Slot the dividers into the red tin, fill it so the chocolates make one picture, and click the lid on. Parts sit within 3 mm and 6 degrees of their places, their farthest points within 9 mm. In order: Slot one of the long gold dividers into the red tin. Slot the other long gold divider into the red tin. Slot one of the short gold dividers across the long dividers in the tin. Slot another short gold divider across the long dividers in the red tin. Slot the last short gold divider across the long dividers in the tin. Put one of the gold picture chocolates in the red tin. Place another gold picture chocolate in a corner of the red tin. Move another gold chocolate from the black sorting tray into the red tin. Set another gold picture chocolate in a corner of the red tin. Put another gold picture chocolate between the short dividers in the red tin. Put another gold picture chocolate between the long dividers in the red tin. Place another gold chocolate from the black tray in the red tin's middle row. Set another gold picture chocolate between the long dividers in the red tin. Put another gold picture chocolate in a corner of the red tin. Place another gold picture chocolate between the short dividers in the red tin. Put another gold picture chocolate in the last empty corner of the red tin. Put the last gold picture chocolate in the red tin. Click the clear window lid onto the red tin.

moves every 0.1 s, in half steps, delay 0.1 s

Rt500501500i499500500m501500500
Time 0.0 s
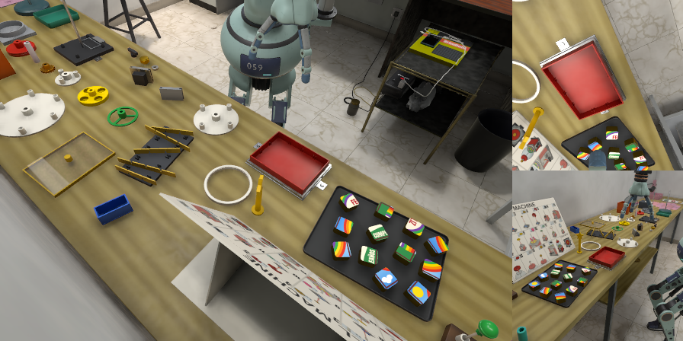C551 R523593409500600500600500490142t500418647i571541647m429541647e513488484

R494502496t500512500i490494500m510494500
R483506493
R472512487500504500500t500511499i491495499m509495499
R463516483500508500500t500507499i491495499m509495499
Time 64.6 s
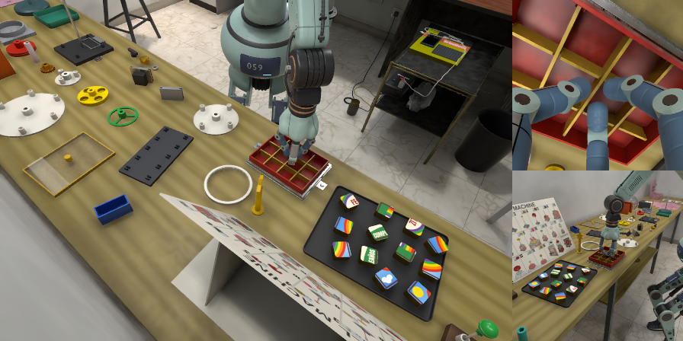C551 R530644379500600500578500437013t500485647i512507646m487507647e520520441

R500486500
R500476500
R500482500
hold
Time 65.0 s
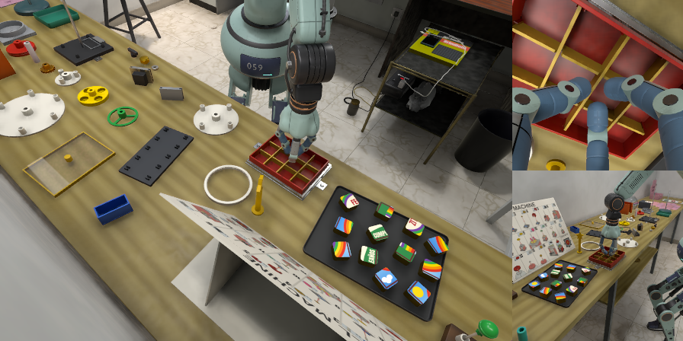C551 R530641379500600500578500437014t500485647i513507646m487507647e520519442

hold
R499504498
R496508497
R496514497
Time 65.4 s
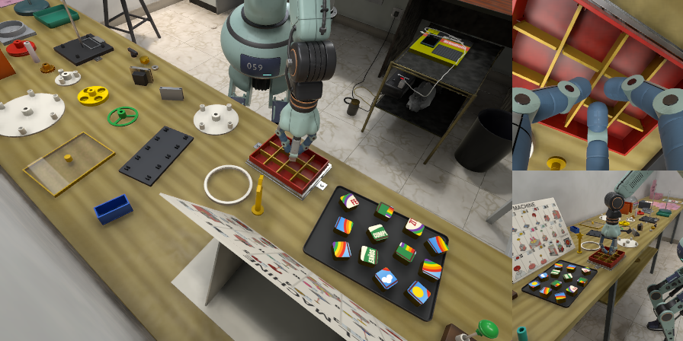C551 R530641379500600500578500437014t500485647i513507646m487507647e520519442

R499516498
R500512500
R500508500
R503504501
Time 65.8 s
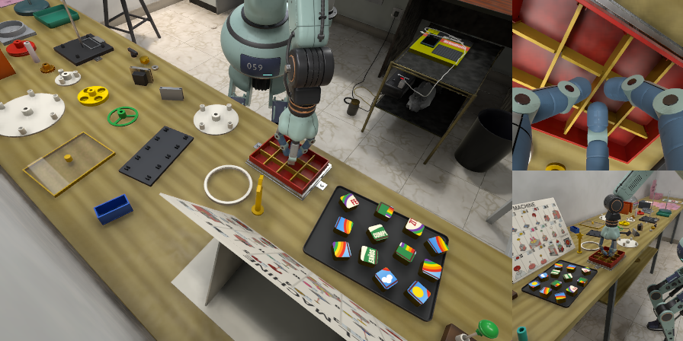C551 R530644379500600500578500437014t500485647i513507646m487507647e520520441

R504500503
hold
R501496502
R500486500
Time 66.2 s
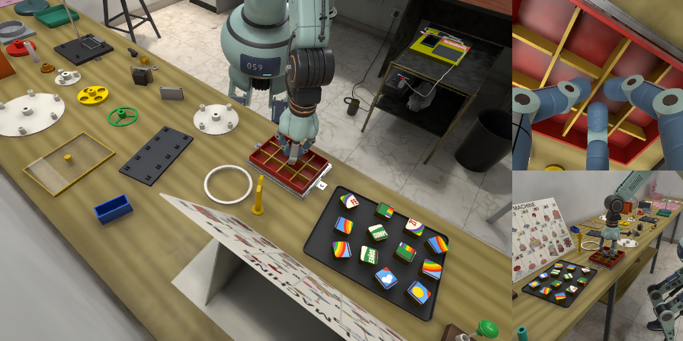C551 R530644379500600500578500437014t500485647i513507646m487507647e520520441

R500476500
R500482500
hold
hold
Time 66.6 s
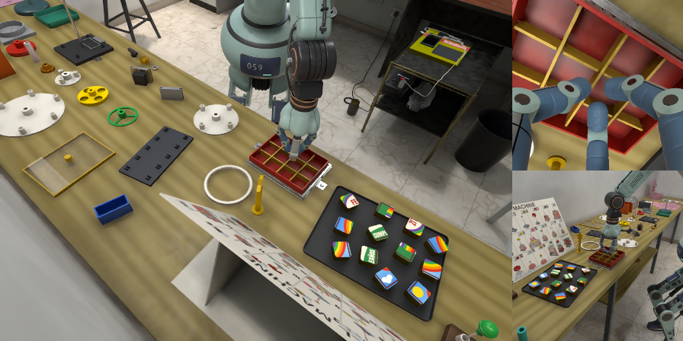C551 R530640379500600500578500437014t500485647i513507646m487507647e520518442

hold
R503500496t500506500i496498500m504498500
R505500491
R508502485t500506500i496498500m504497500
R509506482t500506500i496497500m505497500
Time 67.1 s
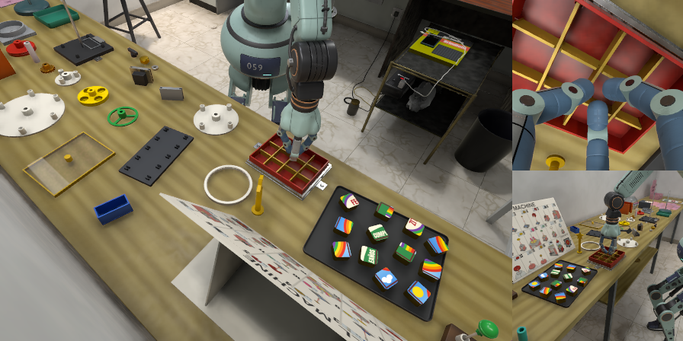C551 R531640378500600500578500437008t500489647i511506647m489506647e520519442

R508510485t500505500i496497500
R507512488i496497500m505497500
R503514492t500503498i497498498m503498498
R501514497t500506497i494496497m506496497
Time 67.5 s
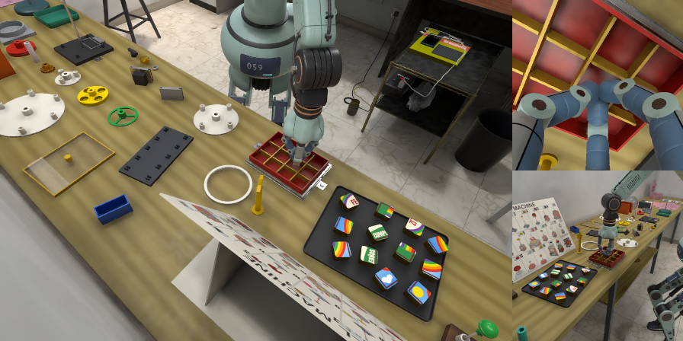C551 R533642375500600500578500437000t500493648i508505648m492505648e521522440

R501510502m506496496
R502506504
R504504503
R504502503
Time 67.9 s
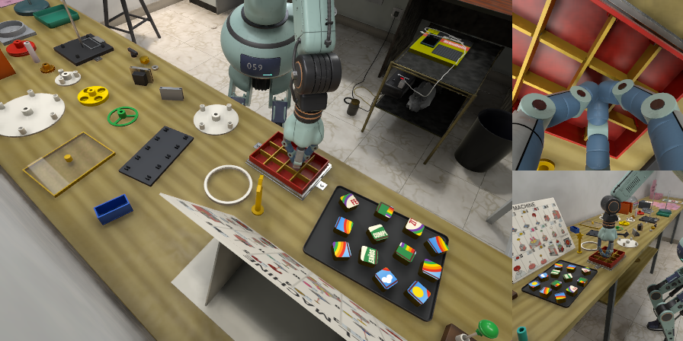C551 R533644375500600500578500437000t500494647i507504647m493504647e521523439

R504500503
hold
R501500502
Ri495497497m506497497
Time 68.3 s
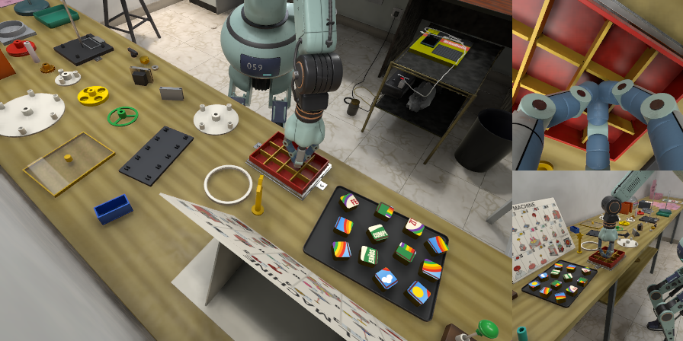C551 R534645376500600500578500437000t500494647i506504647m493504647e521523439

hold
Rt500505497
Rm505497497
R501500502i496497497
R502500504
hold
Rt500504498
Ri496497498
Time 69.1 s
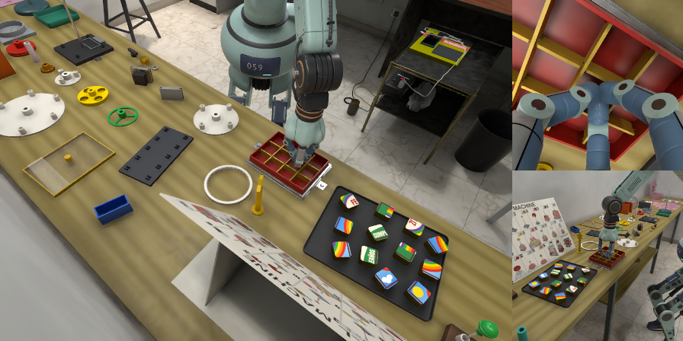C551 R534645376500600500578500437000t500494647i507505647m493505647e521523439

hold
hold
R503500501
R504502503i496498497
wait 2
Ri496498498
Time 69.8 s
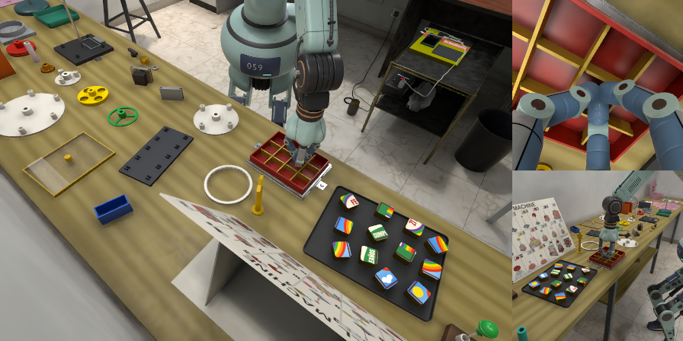C551 R534645376500600500578500437000t500494647i507505646m493505647e522523439

R500500500m505498497
R500498500
R500488500
R500472500
R495448498
R488430494t500503498
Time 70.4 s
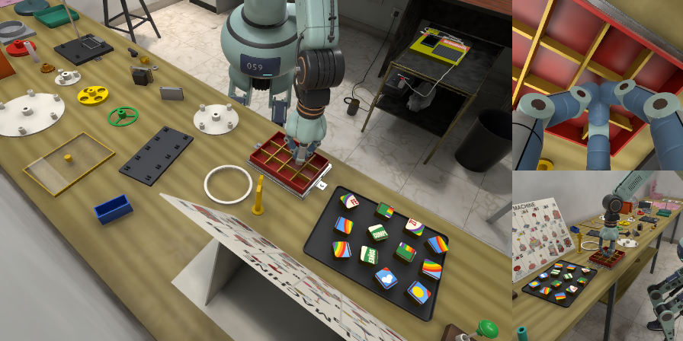C551 R534642376500600500578500437000t500494647i507505646m493505647e522521440

R472436483t500500498i499499498m501499498
R454456473t500493500i504502500m496502500
R444478467t500489500i507504500m492504500
R447494468i507504501
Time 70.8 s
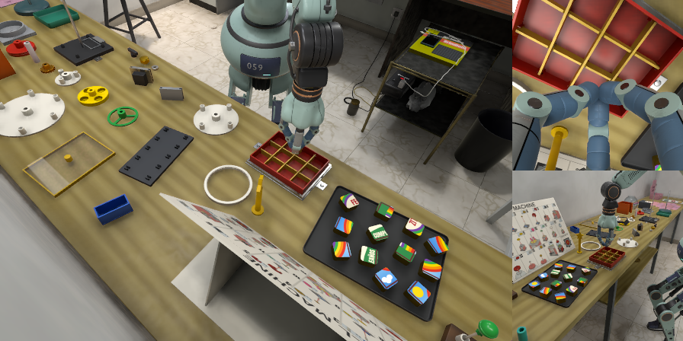C551 R528629373500600500578500437002t500492646i508505646m493505646e518516444

R460500477
R475502485
R488500494i501500500
Rt500501500
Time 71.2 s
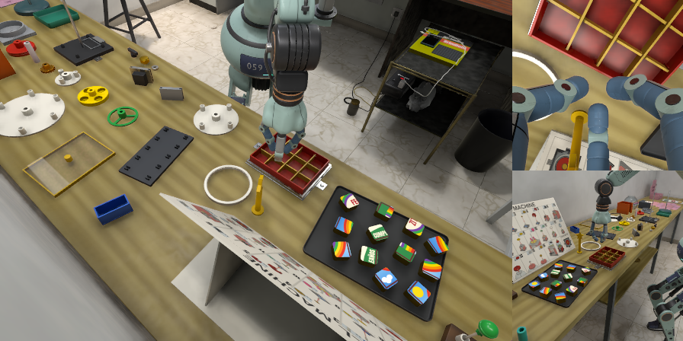C551 R519628368500600500578500437018t500483646i514509647m486509647e514519441

R500500500i500499500m500499500
Ri499499500m501499500
hold
B502502500
B504506500
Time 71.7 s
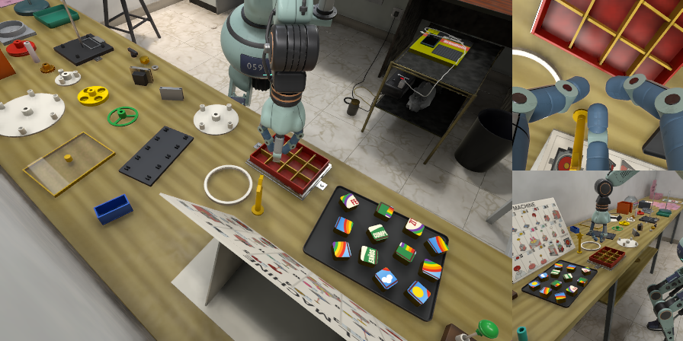C551 R519628368500600500578500437017t500484646i514508647m486508647e514519441

B507511500
B511516500
B514520500
B516524500
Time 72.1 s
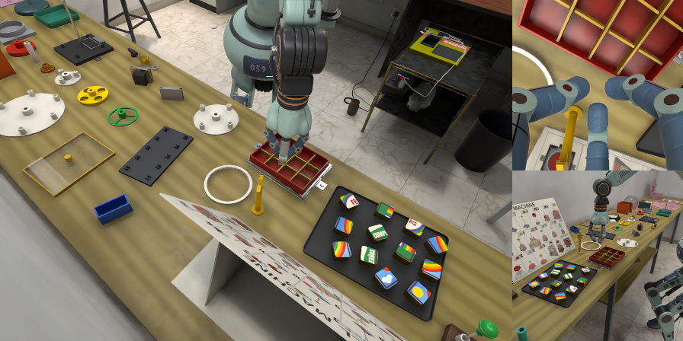C551 R523628365500600500578500437016t500484646i514508647m486508647e518519438

B518527500
B520530500
B522533500
B524535501
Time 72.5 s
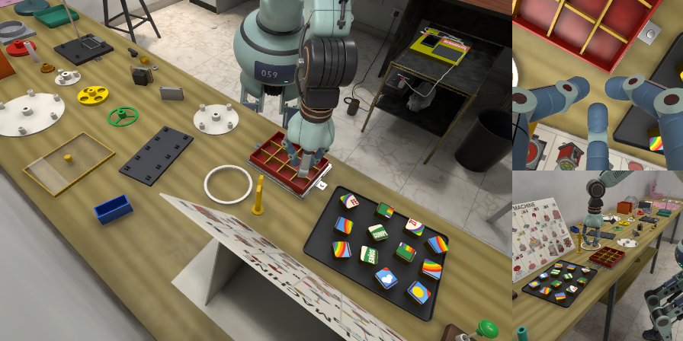C551 R533628356500600500578500437016t500484646i514508647m486508647e529519429

B525536501
B525537500
B525537500
B525537500
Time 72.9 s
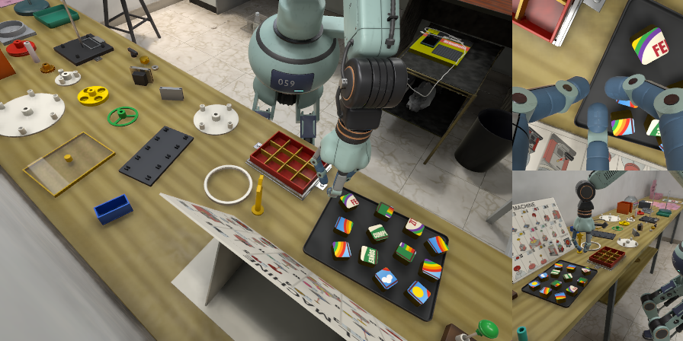C551 R548628343500600500578500437016t500484646i514508647m486508647e543519417

B525537500
B524535500
B522533500
R498498501 B521531500
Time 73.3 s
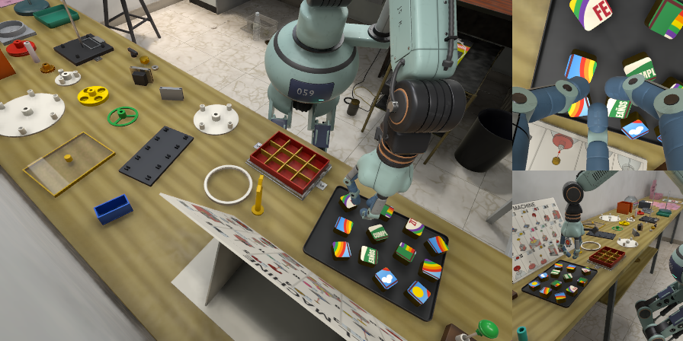C551 R563628331500600500578501437016t500484646i514508647m486508647e558519405

B519527500
B516523500
B513520500
B511517501
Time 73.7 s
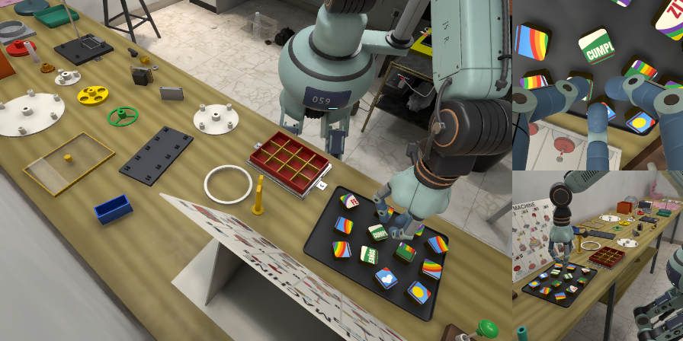C551 R574628321500600500578501437016t500484646i514508647m486508647e570519395

B508512501
B505507500
B502503499
hold
